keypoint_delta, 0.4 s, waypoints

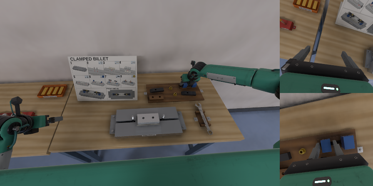R 335 650 594, -2 94 34, 100 0 6, 44. L -453 539 250, -7 86 51, 99 0 13, 110. Base. Head -4 52. Camera 1542, 0 79 61, 100 0 0

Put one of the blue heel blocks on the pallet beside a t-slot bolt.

R500500500545500503456500497 L500500500500500500500501500 B500500500 E501500
